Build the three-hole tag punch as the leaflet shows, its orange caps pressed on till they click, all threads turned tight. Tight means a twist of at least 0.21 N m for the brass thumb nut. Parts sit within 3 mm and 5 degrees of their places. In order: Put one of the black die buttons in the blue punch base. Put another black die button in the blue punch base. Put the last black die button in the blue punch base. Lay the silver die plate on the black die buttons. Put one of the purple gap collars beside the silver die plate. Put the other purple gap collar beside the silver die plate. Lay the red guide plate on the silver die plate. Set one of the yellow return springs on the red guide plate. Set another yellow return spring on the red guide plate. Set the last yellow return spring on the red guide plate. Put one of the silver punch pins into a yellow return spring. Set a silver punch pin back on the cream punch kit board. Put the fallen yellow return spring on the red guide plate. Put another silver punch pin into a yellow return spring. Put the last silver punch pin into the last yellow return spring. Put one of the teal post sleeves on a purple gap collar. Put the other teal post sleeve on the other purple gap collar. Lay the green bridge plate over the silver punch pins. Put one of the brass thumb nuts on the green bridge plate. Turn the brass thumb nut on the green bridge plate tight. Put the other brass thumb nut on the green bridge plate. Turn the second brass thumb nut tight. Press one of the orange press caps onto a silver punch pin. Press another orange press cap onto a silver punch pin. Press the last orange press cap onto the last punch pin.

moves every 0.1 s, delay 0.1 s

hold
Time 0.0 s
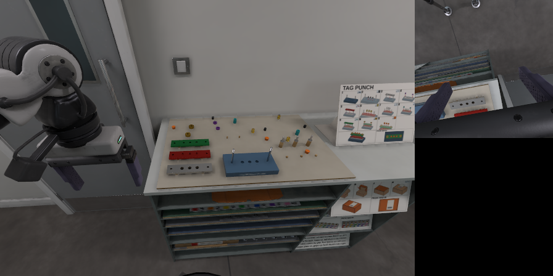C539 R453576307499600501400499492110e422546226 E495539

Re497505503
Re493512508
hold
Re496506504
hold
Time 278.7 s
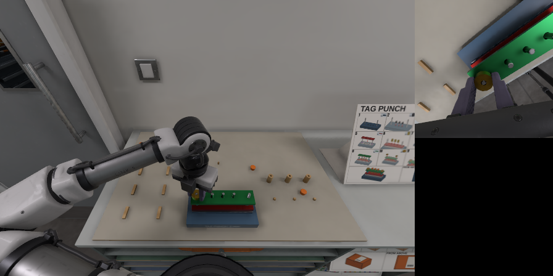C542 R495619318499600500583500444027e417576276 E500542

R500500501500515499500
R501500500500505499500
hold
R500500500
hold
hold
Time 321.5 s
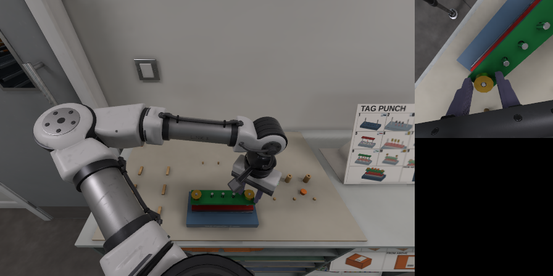C542 R534619318500600500408500539038e444553311 E500542

R500500500500446500500e499502500
R500500500500446501500
R500500500499447500500e499502500
R500500500500447500500e500502500
R500500500500446500500
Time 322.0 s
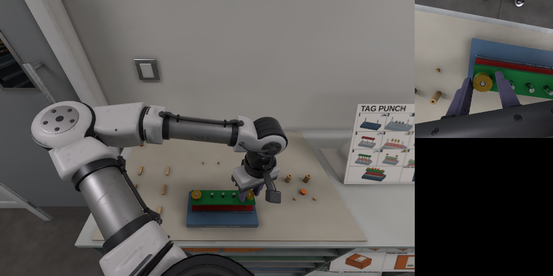C542 R534619318500600500416500446038e444553310 E500542

R500500500500449501462
R500500500500466501500
R500500500500489500500
R500500500500518499500
R500500500500541499500e497517506
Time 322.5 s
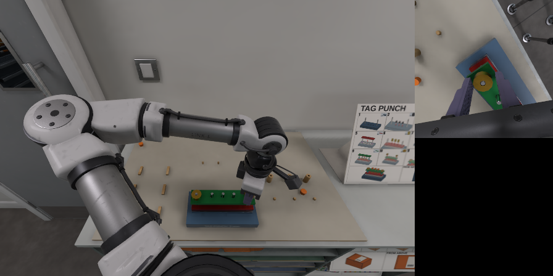C542 R534619318500600501458500409029e444550309 E500542

R500500499500552500500
R500500499500554500500
R499500499500555499500
R499500498500555499500e499522505
R499500498500555500500
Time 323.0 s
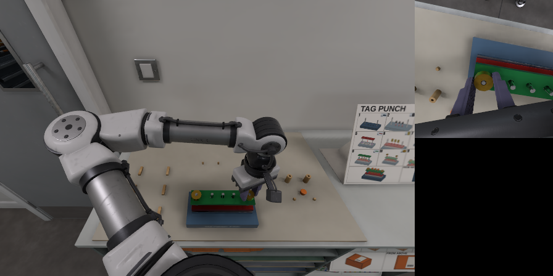C542 R534619318500600501402500480029e443562313 E500542

R499500498499555500500
R499500498499555500500e499519505
R499500498500555500500
R499500498500555500500
R498500498499554500500
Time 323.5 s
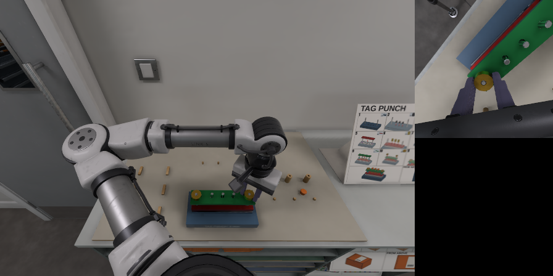C542 R534619318500600501429500571029e444572316 E500542

R498500499499554500500e501516503
R498500499499555500500e499503500
R498500499500555500500e500497499
R498500499500555500500e499504500
R498500499500555500500e498500499
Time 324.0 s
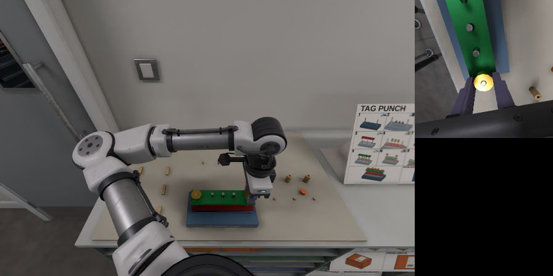C542 R534619318500600500519500598029e444576317 E500542

R498500500500555500500e498494498
R498500500500554500500
R498500500500554500500e500501500
R498500500500555500500e499496499
R498500500500555499500e499503499
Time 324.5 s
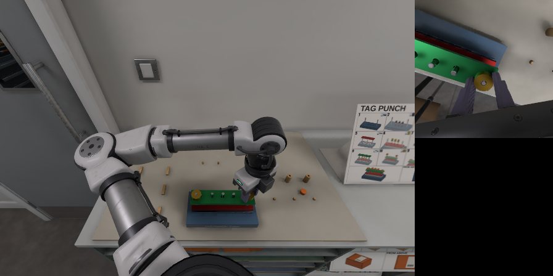C542 R534619317500600500592500538029e445574317 E500542

R499500501500555499500e499501499
R499500501500555499500e498496498
R499500501500554499500
R499500501500554499500e499501499
R499500500500555499500e498496498
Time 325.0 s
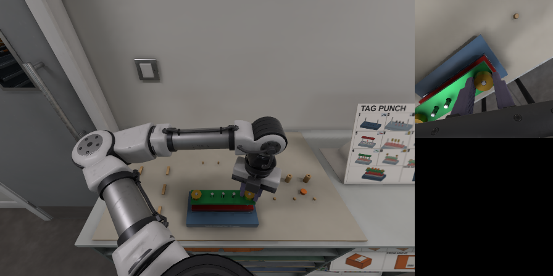C542 R534619318499600500583500444029e445575317 E500542

R500500500500551499510e500501500
R500500500500534499509
R500500500500516499500
hold
R500500500500501500500
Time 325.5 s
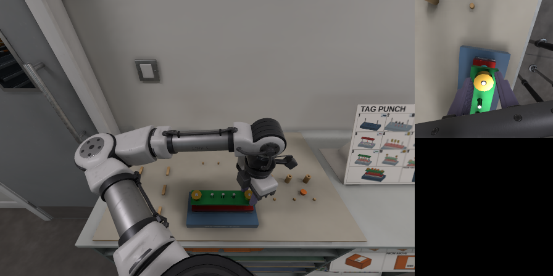C542 R534620318500600500535500406039e445577317 E500542

hold
hold
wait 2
R500500500500478500500e499492498
R500500500500456500500
R500500500500447501500e497481496
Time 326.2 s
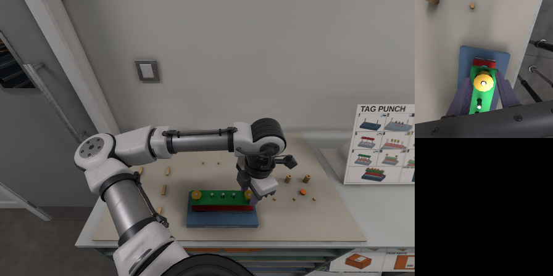C542 R534619318500600500553500416038e444574317 E500542

R500500500499447501500
R500500500500446500500e498480494
R500500500500446500500
R500499500500447501500e499480495
R500499500500447501500
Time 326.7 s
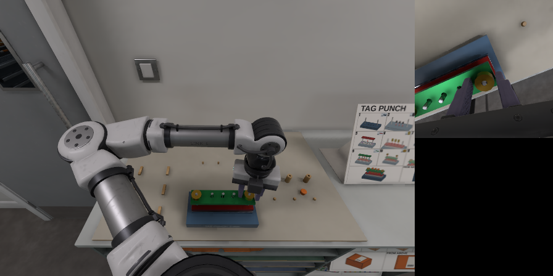C542 R534619318500600500600500498038e444563314 E500542

R500500500500446500500e499478492
R500500500500446500500
R500500500500446501500e502477493
R500500500500446501500e502489497
R500500500500447500500e501499499
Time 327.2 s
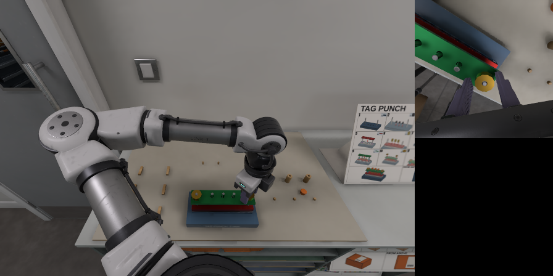C542 R534619318500600500557500582038e444553311 E500542

R500500500500447500500
R500500500500446500500e500501500
R500500500500446501500
R500500500500447501500e500504502
R500500500500447501500
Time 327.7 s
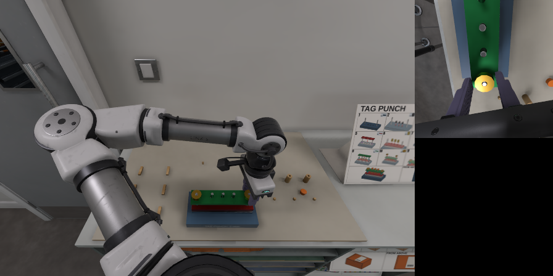C542 R534619318500600500463500593038e444553311 E500542

R500500500500446500500e499502500
R500500500500446500500e499501500
R500500500500446500500e500498499
R500500500500447501500e500501501
R500500500500447500500
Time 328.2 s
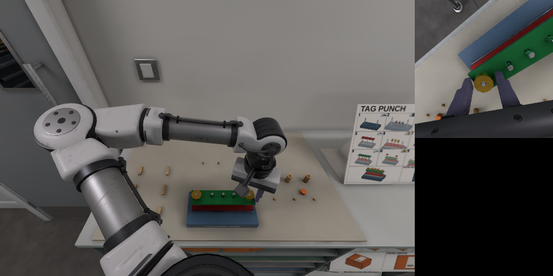C542 R534619318500600500402500520038e444553311 E500542

R500500500500446500500e499502500
R500500500500446501500
R501500500500447500500e500505502
R500500500500446500500e499503500
R499500500500449500462
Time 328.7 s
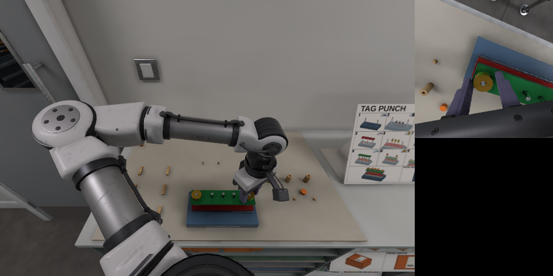C542 R534619318500600500429500430038e444553311 E500542

R499500500500466500500
R500500500500489500500
R501500500500518500500
R501500500500541500500
R500500499499552500500e498521508
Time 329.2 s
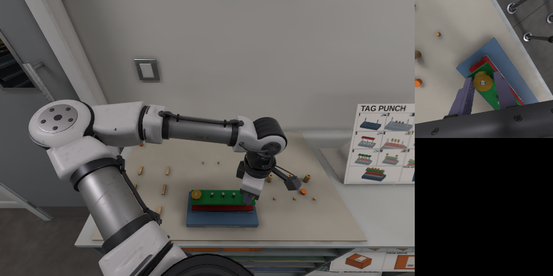C542 R534619318500600501445501416029e444554311 E500542

R500500499499554500500
R500500499500554499500
R500500499500555499500e499520505
R500500498500555500500
R500500498500554500500
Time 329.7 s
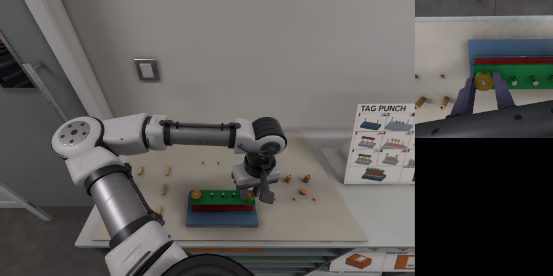C542 R534619318500600500400500499029e444565314 E500542

R500500498499554499500
R499500498499555499500e500518503
R499500498500555499500
R499500499500555500500
R499500499499555500500e502512503
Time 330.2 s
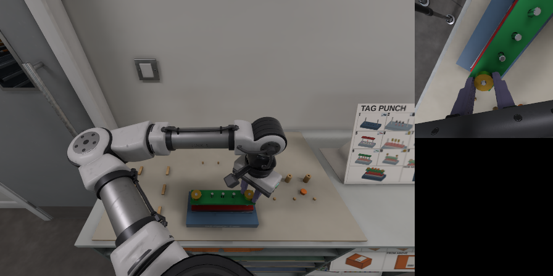C542 R534619318501600501444500583029e444575317 E500542

R499500499499554500500e498496499
R499500499500554500500
R499500499500554500500e500505501
R499500499500555500500e499496499
R499500500500555500500e498497499
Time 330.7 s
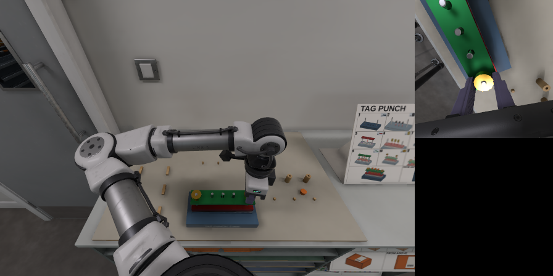C542 R534619318500600500538500593029e445575317 E500542

R499500500500554500500e498502500
R499500500500554499500e498497498
R499500500500554499500e500500499
R499500500500554499500e502509501
R499500500500554499500e500500499
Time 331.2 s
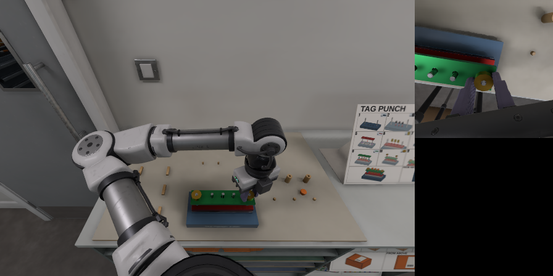C542 R534619318500600500598500519029e445576318 E500542

R500500500500554499500e500496499
R500500500500554499500e500503500
R500500500500554499500e500498499
R500500500500554499500e497497498
R500500500500550499510
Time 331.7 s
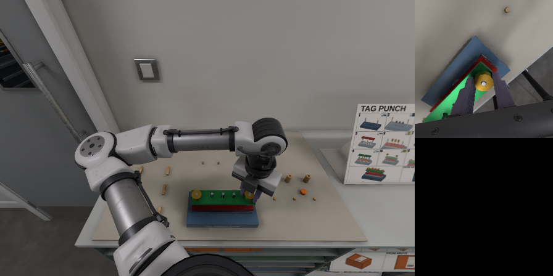C542 R534619317499600500570501428029e445574317 E500542

R500500500499534499509
R500500500499515499500
R501500500500504500500
R501500500500501500500
R500501500
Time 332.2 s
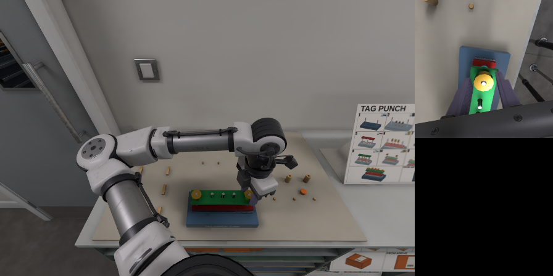C542 R534619318499600501535501406038e445577318 E500542

hold
hold
hold
R500499500500477500500e497489497
R500499500500453500500
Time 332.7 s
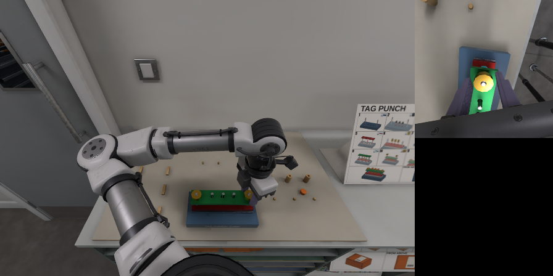C542 R534619318500600500546500411038e445576317 E500542

R500499500500443500500e497480495
R500500500500443500500
R500500500500444501500e498481496
R500500500499444501500e498480495
R500499500500443500500
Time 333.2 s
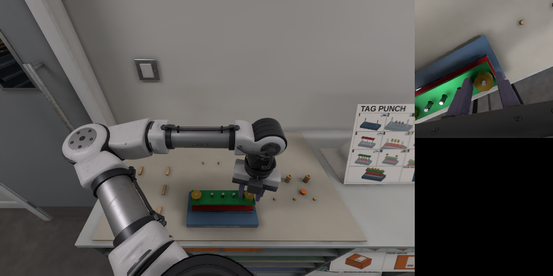C542 R534619318500600500600500495038e444566315 E500542

R500500500500443500500e499479493
R500500500500443501500
R499500500500443501500e501476492
R500500500500443500500
R500500500500443500500e500489495
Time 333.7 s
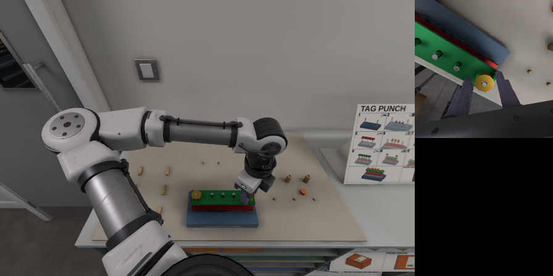C542 R534619318500600500554500584038e444554311 E500542

R500500500500443500500e500496498
R500500500500443501500
R500500500500443501500e500500501
R500499500500444500500
R500500500500444500500e499505501
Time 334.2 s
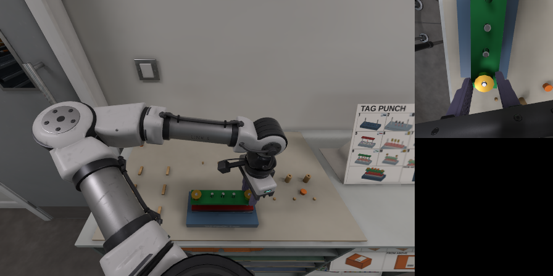C542 R534619318500600500455500589038e444552310 E500542

R500500500499443501500e500503502
R500500500499443500500e500506502
R500500500500443501500
R500500500500443501500e500502501
R500500500500443501500
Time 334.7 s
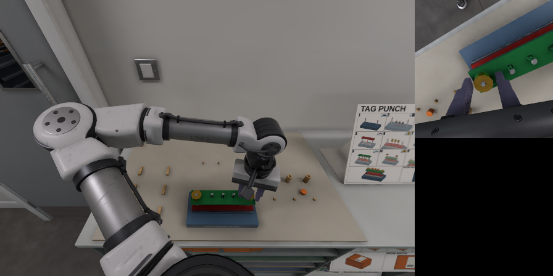C542 R534619318500600500400500505038e444553311 E500542

R500500500500443500500e499505501
R500500500500447500462
R500500500500465500500
R500500500500484500500
R500500500500495500500
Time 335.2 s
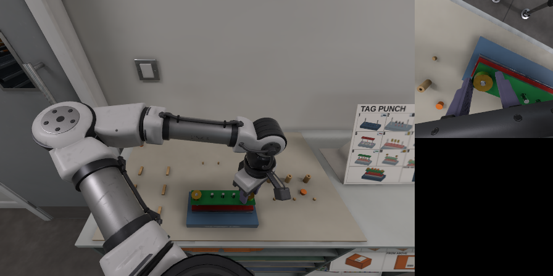C542 R534619318500600500423500436028e444552310 E500542

hold
hold
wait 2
R499500499500522500500
R499500499500543500500
R499500499500553500500
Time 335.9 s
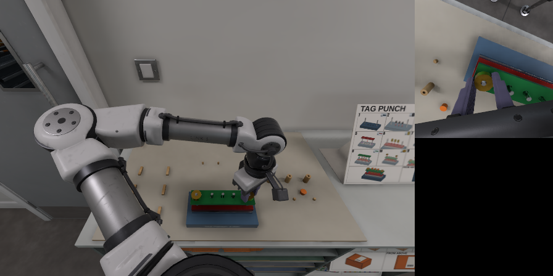C542 R534619318500600500408500461027e444556312 E500542

R499500499500554500500
R499500499500554499500e499521505
R499500499500554499500
R500500499500554499500
R500500499500554499500e499519504
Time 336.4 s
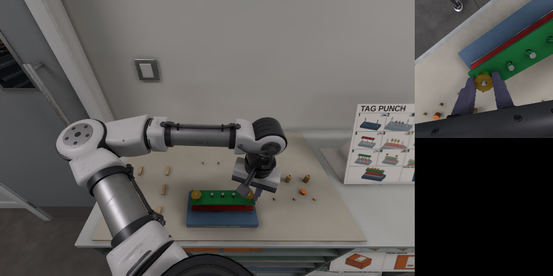C542 R534619318500600500415499553027e444567315 E500542

R500500499500553499500
R499500499500553499500
R499500499499554499500
R499500499499554499500e502518503
R500500499499554499500e499499499
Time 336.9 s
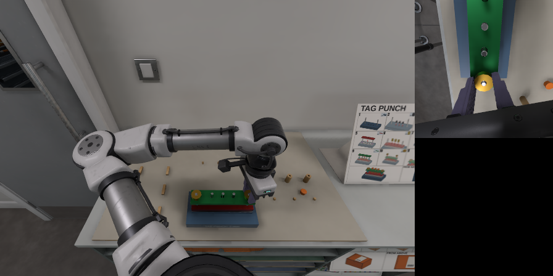C542 R534619318500600501496499600027e445576317 E500542

R500500499499553499500e498495498
R499500499499553499500
R499500499499554499500e499498498
R499500499499554500500e499496499
R500500499499551500500
